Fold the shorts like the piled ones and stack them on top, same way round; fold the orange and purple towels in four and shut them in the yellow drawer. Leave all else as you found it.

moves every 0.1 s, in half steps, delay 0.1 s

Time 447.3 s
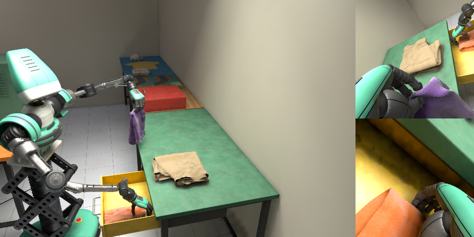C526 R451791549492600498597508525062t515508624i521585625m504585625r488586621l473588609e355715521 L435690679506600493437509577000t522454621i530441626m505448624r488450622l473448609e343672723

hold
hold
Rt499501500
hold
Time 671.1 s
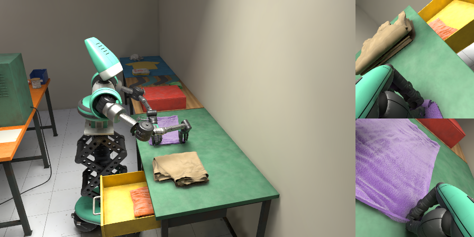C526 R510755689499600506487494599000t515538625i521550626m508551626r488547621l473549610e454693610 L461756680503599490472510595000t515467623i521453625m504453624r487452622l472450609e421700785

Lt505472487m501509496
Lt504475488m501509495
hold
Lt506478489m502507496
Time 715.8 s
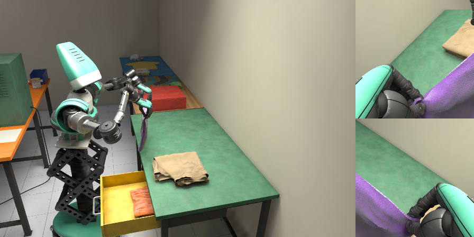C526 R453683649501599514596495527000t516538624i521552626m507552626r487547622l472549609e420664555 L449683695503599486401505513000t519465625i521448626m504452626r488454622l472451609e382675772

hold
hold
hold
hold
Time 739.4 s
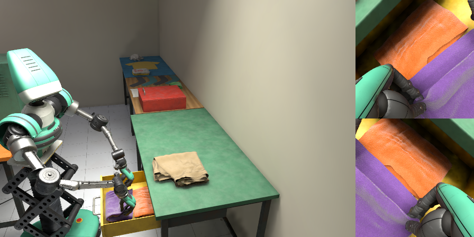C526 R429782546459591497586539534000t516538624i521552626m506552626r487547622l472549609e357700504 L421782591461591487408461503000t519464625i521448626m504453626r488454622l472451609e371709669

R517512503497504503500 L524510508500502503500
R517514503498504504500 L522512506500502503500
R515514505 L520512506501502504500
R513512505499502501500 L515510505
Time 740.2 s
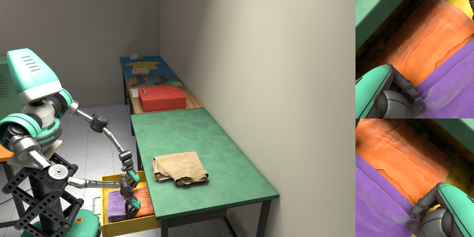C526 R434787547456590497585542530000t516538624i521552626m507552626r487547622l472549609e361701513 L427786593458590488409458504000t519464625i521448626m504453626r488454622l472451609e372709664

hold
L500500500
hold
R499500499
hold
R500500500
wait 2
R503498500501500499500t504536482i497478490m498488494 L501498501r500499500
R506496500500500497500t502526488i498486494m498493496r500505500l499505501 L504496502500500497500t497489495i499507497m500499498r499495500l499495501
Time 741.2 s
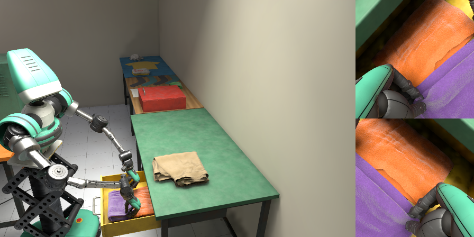C526 R434787547456590497585542530000t516538624i521552626m506552626r487547622l472549609e361702513 L427786593458590488409458504000t519464625i521448626m504453626r488453622l472451609e372709664

R506496500500502497500t500506497i499502499m499506499r500510500l499513501 L507496502t496500499i500492501m500488501r499488500l499488501
R506494500502500496500t500491500i500513500m501512500r499517500l499521501 L507496502499502496500t496508500i500488500m500485501r500485500l500482500e505492506
R504496502502500496500t500488500i501515499m501513499r500513500l500515500e503492494 L507494502t496510501i500485500m500482501r500485500l501485499
R506496503502500496500t500486501i501514499m501511500r501509500l501507499e503492497 L506494503499500496500t497510501i499489499m500488499r501491500
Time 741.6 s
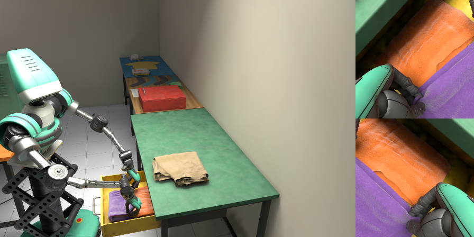C526 R435786547459591498587540530008t515536624i521558626m504560625r487559622l471565611e361701512 L428786593460591488408460505011t516467624i521440626m504441626r487441622l472437610e373708665

R507494502t500494500i500506499m500505500r501505500l502502499e501498499 L504496502t499504500i500496499m500495499r500495500
R506496503502500496500t500499500i500501500l501501499e499500499 L504498502502500496500
R506496503i500498500r500502500e499500499 L507496502502500496500l500499500
R506494500502500496500 L507494502499500496500i500501500
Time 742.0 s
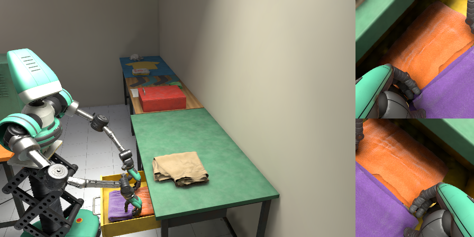C526 R437785548461592499588537531026t515527624i521568625m504567625r488566622l472569609e361700511 L430785594463592488407463505025t515473625i521433625m504433625r487434622l473432609e373707665

R503498500i500499500
hold
hold
hold
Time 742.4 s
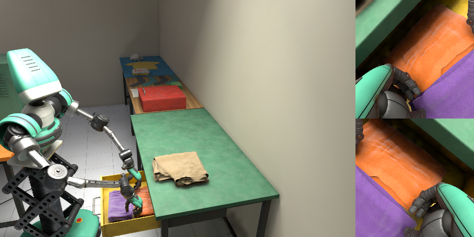C526 R438785548463593500588536531025t515527624i521566625m504567625r488567622l472569609e361700511 L431784594464592487407464505024t515473624i521434625m504433625r487434622l472431609e373708666

R504492502503500494500 L503492500500498492500
R508484503505500487500 L507482502499498484500
R506472500506500480500 L504474502499498479500
R501466499506500478500 L500468503499496476500
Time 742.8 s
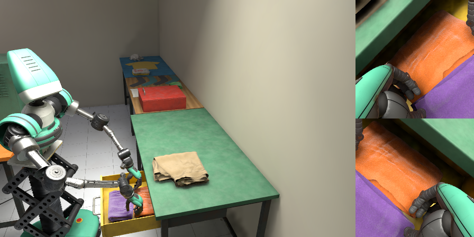C526 R439782548471596502591527532024t515527624i521566625m504567625r488567622l472569609e359700507 L432781594473595487404474504024t515473624i521434625m504433625r487434622l472431609e373707670

R499460496508498476500 L494462503499496476500
R499456496509498478500 L491458503499498476500
R496456496508498482500 L490458504499498482500
R494460497505498487500 L490462504500498489500
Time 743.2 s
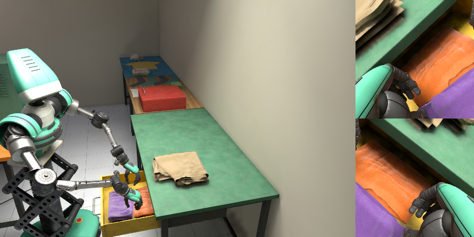C526 R440773547486599507593510534024t515527624i521566625m504567625r488567622l472569609e352697498 L431773595490598486400490501024t515473624i521434625m504433625r487434622l472431609e371707677

R493462498503498494500 L490462501500500494500
R493462498 L489462500
R490460495 L486462502e505484514
R486460494 L483462502
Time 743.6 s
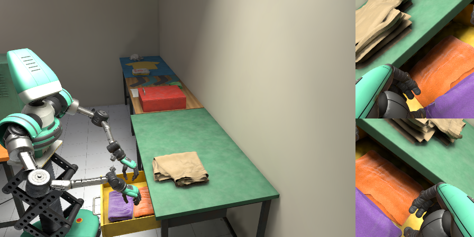C526 R438764547489599509593507535024t515527624i521566625m504567625r488567622l472569609e349694493 L428764595493599486400493501024t515473624i521434625m504433625r487434622l472431609e371705680

R483462494500498500500 L482462501
R480462494 L482462501
R479462492e484476477 L477462499
R478466491 L477464499
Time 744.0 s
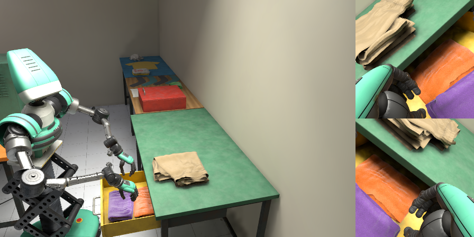C526 R434756545490599508593507536024t515527624i521566625m504567625r488567622l472569609e345690489 L424757595493599486400493501024t515473624i521434625m504433625r487434622l472431609e371703683

R480474494 L482472501
R486480497 L486480500
R493490498 L492490500
hold
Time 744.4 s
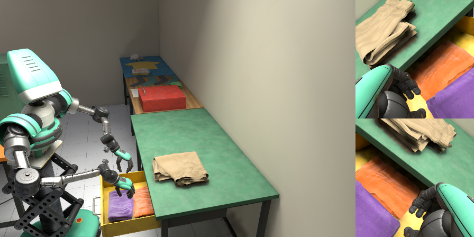C526 R431752544489599508593507536024t515527624i521566625m504567625r488567622l472569609e343688486 L421752595493599486400493501024t515473624i521434625m504433625r487434622l472431609e371702684

R500500500
hold
R497498500t500496500i500504500m500503500r500504500l500504500 L500498500t500502500i500497500m500497500r500497500l500497500
R482498501502500496500 L498494504500502497500t500508500i500492500m500492500r500491500l500492500
R465496500502500490500 L497488511500506497500t500513500i500487500m500487500r500489500l500488500
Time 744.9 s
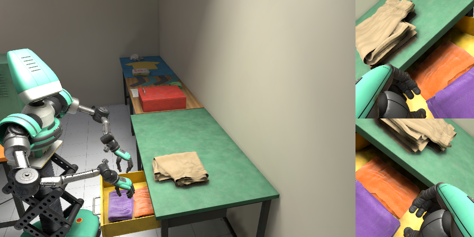C526 R430752544490599509593506536030t515525624i521569625m504569625r488570622l472572609e342688485 L421752596493599486400493502030t515475625i521431625m504430625r487430622l472428609e371702685

R446494501502500484500 L492482518500510497500t500515500i500485500m500485500r500488500l501488500
R436494502502500482500 L492476524499512496500t500511500r500489500
R433496505503500480500 L494474525499512496500
R433498505503500480500 L494474525500512494500l500497500e489478535
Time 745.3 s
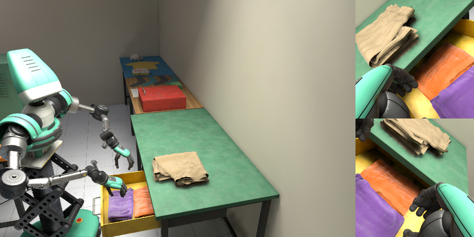C526 R418751545504599510593493536032t515523624i521570625m504570625r488571622l472573609e329684479 L420747600495599486401496510059t515490625i521416625m504416625r487416622l473416609e369699691

R435500506502500482500 L493476528500512494500e488476536
R433500508502500482500 L493476531499512496500l499498500
R433502508502502482500 L492476532497512497500
R433504508502502482500 L493472534497514497500
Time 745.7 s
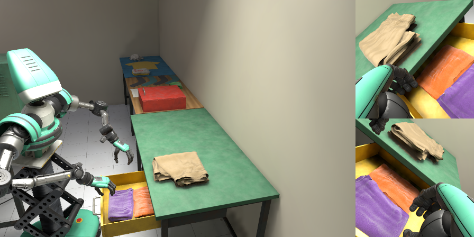C526 R404751546518598512591479535032t515523624i521570625m504570625r488571622l472573609e317680475 L419742607498599486402500519060t515491625i521416625m504416625r487415622l472414609e366694699

R430512511503502483500 L495472535497514497500
R428516510503504483500 L496472537497514497500
R429522512503504483500 L496472539497516497500
R436524514502504482500 L494470541496516498500
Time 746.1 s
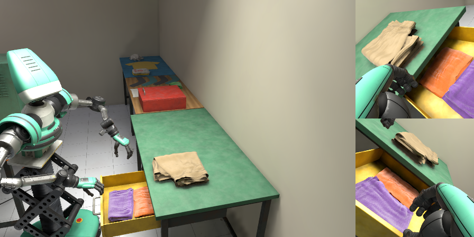C526 R389754548530594513589467532032t515523624i521570625m504570625r488571622l472573609e309675473 L417736615498599484405503530060t515491625i521416625m504416625r487415622l472414609e360689708

R446528512502502482500 L496472542496514498500
R457532510503502483500 L497474544497514497500
R470538509503502486500 L496474545497516497500
R478546509502502487500 L494476547499518499500
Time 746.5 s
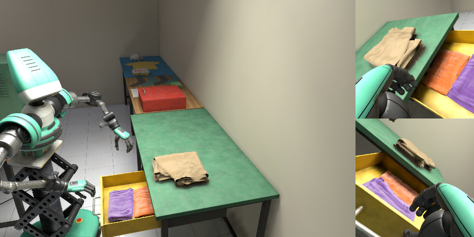C526 R380761551542590515585455529032t515523624i521570625m504570625r488571622l472573609e307680474 L416730624498598482409506540060t515491625i521416625m504416625r487415622l472414609e351683717

R483556508503502489500 L496476548499520499500
R487562507503502489500 L497476547497520497500
R491554505503502492500 L499480540497514497500
R494540503502500496500e508532512 L499486528499510499500
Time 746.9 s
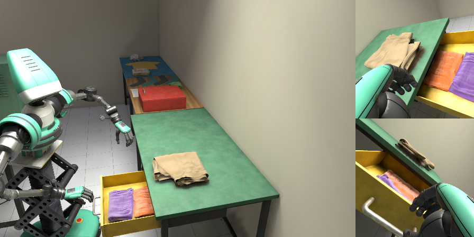C526 R377773553549585516581448527032t515523624i521570625m504570625r488571622l472573609e308691477 L416725633498598481415509552060t515491625i521416625m504416625r487415622l472414609e343677723

R497520500500500497500 L500494514
hold
hold
hold
R504506502
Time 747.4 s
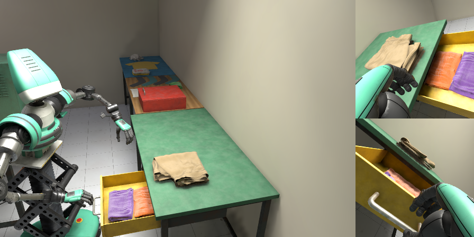C526 R377776553550585516580447527032t515523624i521570625m504570625r488571622l472573609e309693478 L416725635498598481416509554060t515491625i521416625m504416625r487415622l472414609e342676723

R510514505500502500500
R512520507
R514524509500502500500
R515524510500502500500
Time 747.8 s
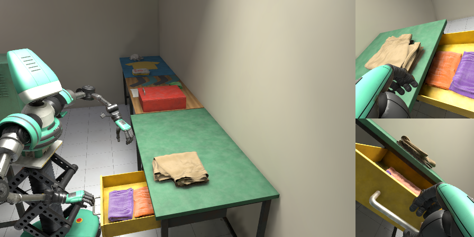C526 R379779554551585516581447526032t515523624i521570625m504570625r488571622l472573609e310697480 L416725635498598481416509554060t515491625i521416625m504416625r487415622l472414609e342676723

R515524510500502500500
R515524510500502500500
R514524509500502500500
R512520507500502500500
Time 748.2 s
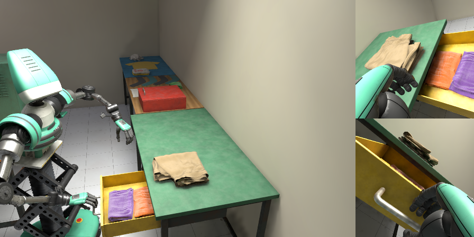C526 R382785556551585515581447525032t515523624i521570625m504570625r488571622l472573609e311703483 L416725635498598481416509554060t515491625i521416625m504416625r487415622l472414609e342677723

R508514506
hold
hold
hold
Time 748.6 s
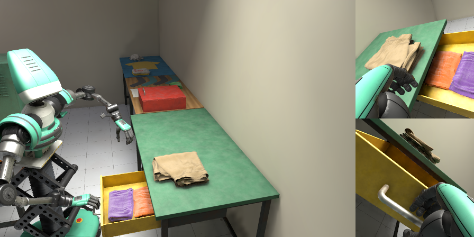C526 R384787557551585515581447524032t515523624i521570625m504570625r488571622l472573609e312705484 L416725635498598481416509554060t515491625i521416625m504416625r487415622l472414609e342676723

Rt500504500i500496500m500495500r500495500l500495500
hold
Rt500504500i500496500r500495500l500495500
Rt500504500i500496500m500495500r500495500l500495500
Ri500496500m500495500r500495500l500495500
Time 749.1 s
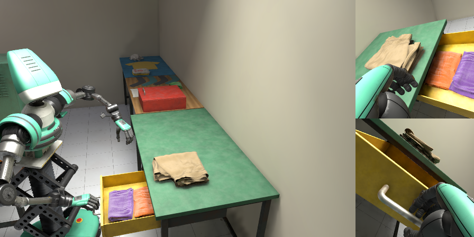C526 R383787557551585515581447524022t515528624i521566625m504564625r488565622l472567609e312705484 L416725635498598481416509554060t515491625i521416625m504416625r487415622l472414609e342677723

Rt500503500i500496500m500495500r500495500l500495500
Rt500503500i500496500m500495500r500495500l500495500
Rt500504500i500496500m500495500r500495500l500495500
Ri500496500m500495500r500495500l501495500
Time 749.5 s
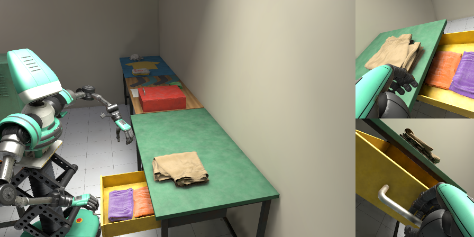C526 R383787557551585515581447524014t515531624i521561625m504559625r488559622l472561609e312705484 L416725635498598481416509554060t515491625i521416625m504416625r487415622l472414609e342677723

Rt500504500i500496500m500495500r500499500l501495500
Rt500504500i500496500m501500500l500495500
Rt500504500i500495500l500496500
Rt500504500i500497500m500501499l500499500
